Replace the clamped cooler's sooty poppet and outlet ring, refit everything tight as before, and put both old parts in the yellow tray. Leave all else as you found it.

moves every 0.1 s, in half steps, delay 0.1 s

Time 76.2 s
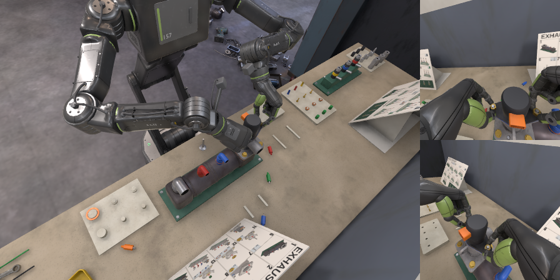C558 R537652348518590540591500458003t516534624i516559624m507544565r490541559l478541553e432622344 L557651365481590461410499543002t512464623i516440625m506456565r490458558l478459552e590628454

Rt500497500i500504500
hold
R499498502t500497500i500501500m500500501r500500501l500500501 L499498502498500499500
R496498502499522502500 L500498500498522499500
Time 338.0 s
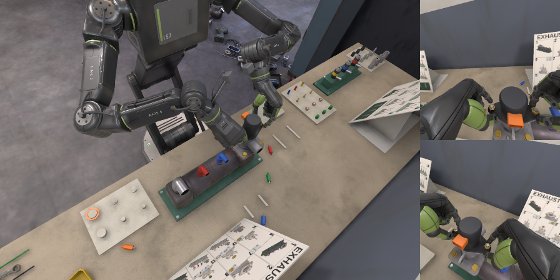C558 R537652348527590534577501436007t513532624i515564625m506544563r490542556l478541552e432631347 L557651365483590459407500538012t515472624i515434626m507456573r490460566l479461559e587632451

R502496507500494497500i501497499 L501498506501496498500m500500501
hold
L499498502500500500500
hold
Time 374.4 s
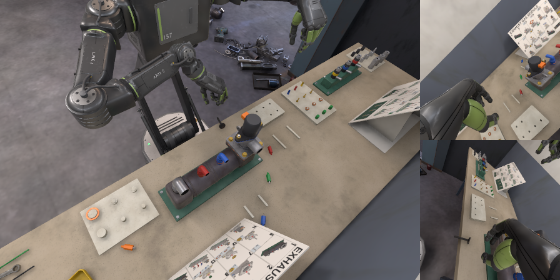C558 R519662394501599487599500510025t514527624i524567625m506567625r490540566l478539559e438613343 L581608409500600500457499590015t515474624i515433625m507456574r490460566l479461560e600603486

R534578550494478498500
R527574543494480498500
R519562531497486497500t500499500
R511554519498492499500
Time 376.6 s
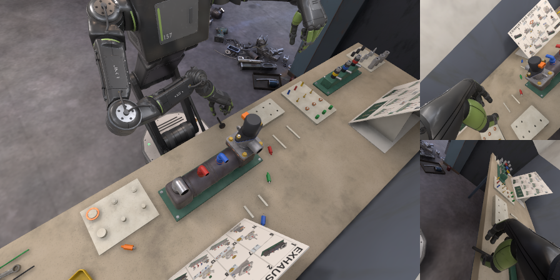C558 R527692405505598483596500528031t515524625i524570626m506569625r490540566l478539559e451634351 L581608409500600500457500590015t515474624i515433625m507456574r490460566l479461560e600603486

Rt500470499i495530499m499477463
Rt501473497i494524496m500486460
Ri495513496
Rm501498489
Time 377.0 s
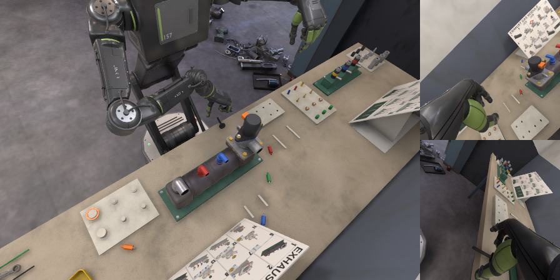C558 R527692405505598483596500528069t515491624i517604625m505545580r490540566l478539559e451634351 L581608409500600500457500590015t515474624i515433625m507456574r490460566l479461560e600603486

Ri498502499m501499494
Rt500499500
hold
hold
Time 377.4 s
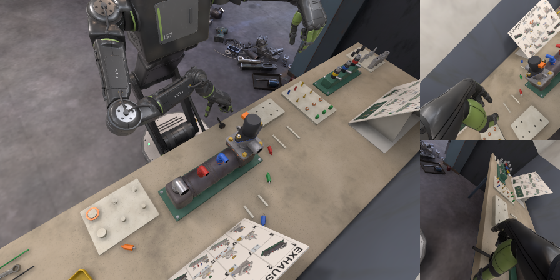C558 R527692405505598483596500528071t515488623i515604624m506544574r490540566l478539559e451634351 L581608409500600500457500590015t515474624i515433625m507456574r490460566l479461560e600603486

hold
R498498496498498499500t500504501i500495501
R499498492t500510501i500489501
R500498490500498497500t500510501i500489500
R499496492t500503501i500501500
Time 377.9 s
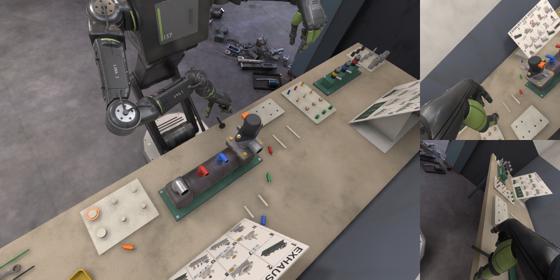C558 R528692404505598483596500529059t515495624i515594627m506544574r490540566l478539559e450634350 L581608409500600500457500590015t515474624i515433625m507456574r490460566l479461560e600603486

R499496492500498497500t500508501i500497501m500500497r500500498l501500498
R500496490t500510500i500491500m500499500r500500501l501500500
R499498489498498499500t499509499i500494499m500500501r500500501
R499498489498498499500t499507499
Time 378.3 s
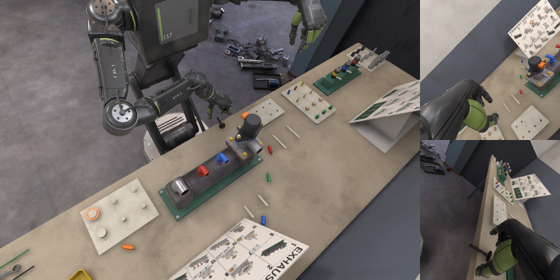C558 R528692402507598483595498530045t515505625i515586628m506543573r490540565l479539559e448633349 L581608409500600500457500590015t515474624i515433625m507456574r490460566l479461560e600603486

R500498490500498497500t500509499i500497498
R500498490500498497500t500511500i500491500e495490496
R499498492t500511500i500489500
R499498492498500499500t500510500i500488500
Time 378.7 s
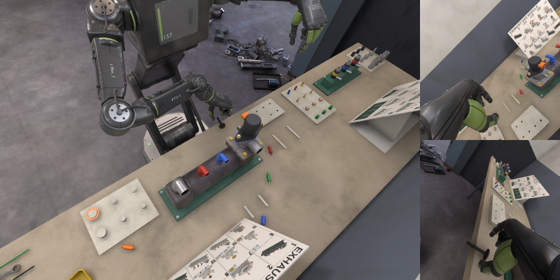C558 R529692399509598482595497532032t515516624i515582626m506544575r490540566l479539559e447631349 L581608409500600500457500590015t515474624i515433625m507456574r490460566l479461560e600603486

Rt500508500i500488500
Rt501500500i500497500m500500499
Rt501505499i501493499m500500497r500500497l500501498
Rt500499500i500497500m500499500r500499500l500500501
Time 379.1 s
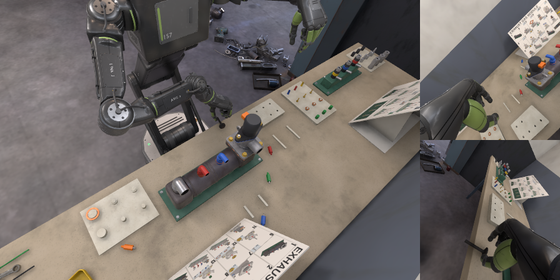C558 R529692398509598482595497532019t515523624i515571626m506544574r490540566l479539559e447631348 L581608409500600500457499590015t515474624i515433625m507456574r490460566l479461560e600603486

Rt500504499i500493499m500500499r500500499l500500499
Rt499501500i499499500m500500502r500500502l500500501
Rt500503500i500497500m500500501r500501500
R497506500t500499500i500499500r500500501
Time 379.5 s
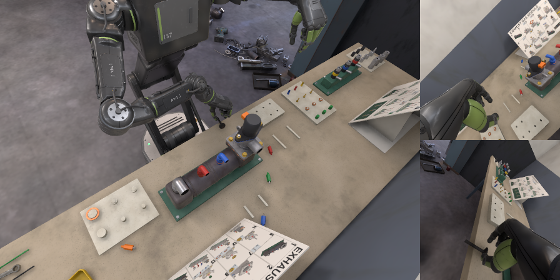C558 R529692398509598482595497532014t515526624i515566625m507544574r490540565l479539559e447631348 L581608409500600500457500590015t515474624i515433625m507456574r490460566l479461560e600603486

R497516500t501504499i501495499m500500498r500500498l500500499
R497522500t500500501i500502500m499500500r500500501l501500500
R497522500t500500501m500500501r500500501
R497518500
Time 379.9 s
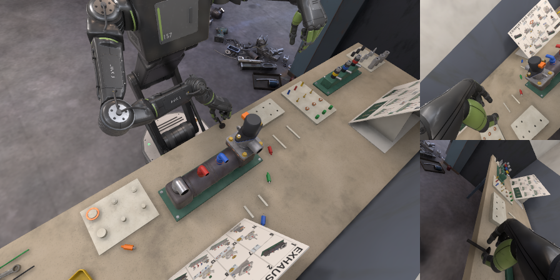C558 R529695398509598482595497532012t515527624i516565625m506543573r490540565l479539559e446634349 L581608409500600500457500590015t515474624i515433625m507456574r490460566l479461560e600603486

R499516502500498497500l500500501
R499514502
R498512499500500500500
R498510499
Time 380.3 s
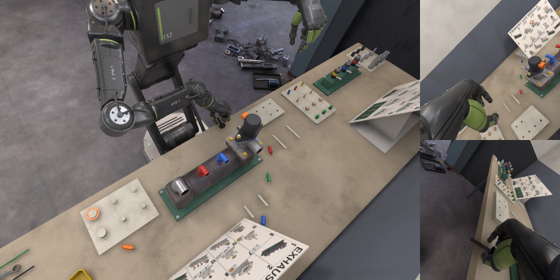C558 R529699398510598481594496533014t515527625i515567625m507543575r490540566l479539560e446636350 L581608409500600500457500590015t515474624i515433625m507456574r490460566l479461560e600603486

R497508500
hold
hold
hold
hold
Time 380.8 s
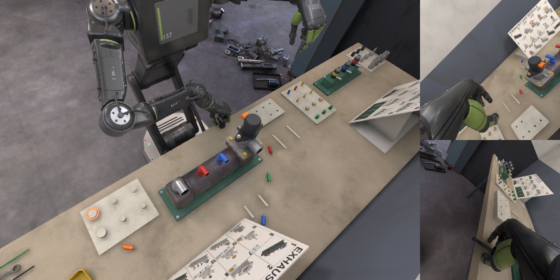C558 R529700398510598482595497533014t514527624i515567625m507543575r490540566l479539560e446636350 L581608409500600500457500590015t515474624i515433625m507456574r490460566l479461560e600603486

hold
R497502500
Rt501506500i500496500
R497500500
Ri500496500
Rt500506499i500496500
Rt500506499i500496500
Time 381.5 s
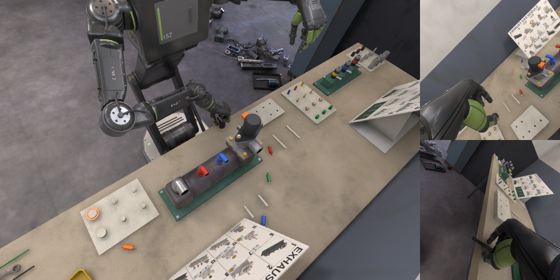C558 R529700398509598481595497532008t515531625i516563625m507543575r490540566l479539560e446636350 L581608409500600500457499590015t515474624i515433625m507456574r490460566l479461560e600603486

Rt500505500i500495500
Rt501504500i501495500
Rt501504500i501495500
Rt501505500i501495500
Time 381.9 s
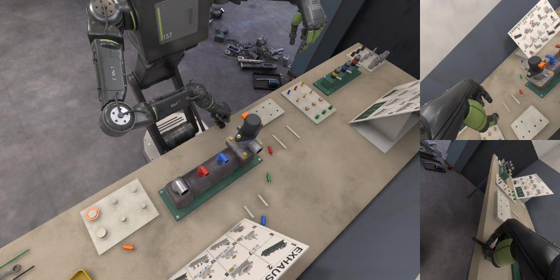C558 R529700398510598482595497532001t514535625i516558626m507543575r490540566l479539560e446636350 L581608409500600500457500590015t515474624i515433625m507456574r490460566l479461560e600603486

Rt501502500i500499500
Rt501505498i500496498m500500499r500500499l500500499
Rt502507497i501494497m500500497r500500497l500500497
Rt501508498i501493498
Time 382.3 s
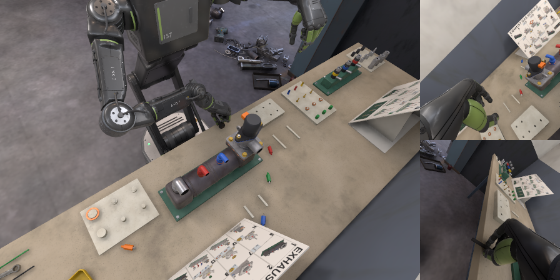C558 R529700398510598482595497532000t514536625i516556625m507543574r490540566l479539559e446636350 L581608409500600500457500590015t515474624i515433625m507456574r490460566l479461560e600603486

Rm500500497r500500497l501500497
Rt501507498m500500497r500500497l501501498
Rm500500497r500500497l501501498
Rm500500497r500500497l500500498
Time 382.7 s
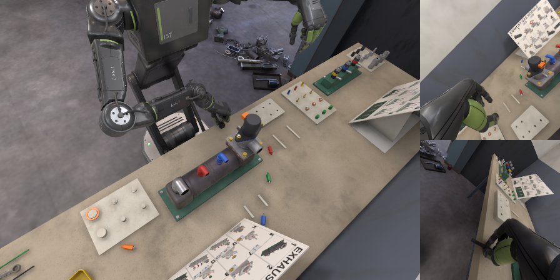C558 R529700398510598482595497532000t514537625i516555626m507543571r490540562l479540556e446636350 L581608409500600500457500590015t515474624i515433625m507456574r490460566l479461560e600603486

Rm500500497r500501498l500500498
Rr500501498l500501498
Rm500501498
R498496499r500501499
R500490497
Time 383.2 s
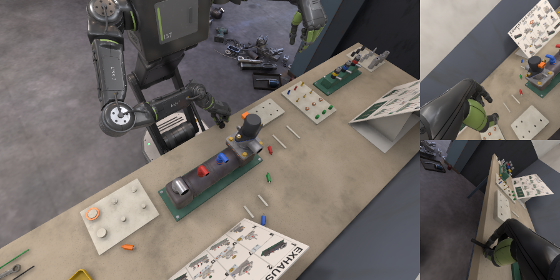C558 R529701398510598482595497532000t514537624i516555626m507544567r490541559l479541553e445636351 L581608409500600500457500590015t515474624i515433625m507456574r490460566l479461560e600603486

R502488494t501505499i501495499
R505488491m500499501r500500501l500499501
R509490486
R511490483m500500502
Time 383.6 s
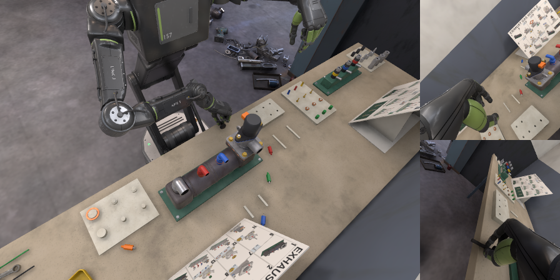C558 R530699397510598482595497532000t514537624i516555626m507544566r490542559l479541553e446634350 L581608409500600500457499590015t515474624i515433625m507456574r490460566l479461560e600603486

R512490482
R511492483e508482493
R511492483
R511492483
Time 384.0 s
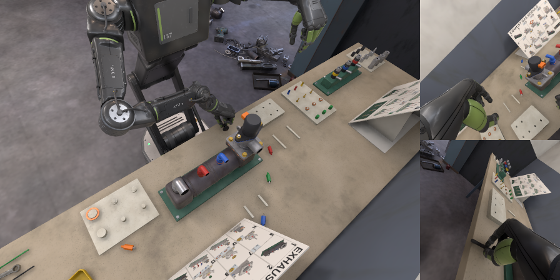C558 R533697393510598482595497532000t514537625i517555626m507544568r490541559l478540554e447632349 L581608409500600500457500590015t515474624i515433625m507456574r490460566l479461560e600603486

R510492485
R507494485
R503494493
hold
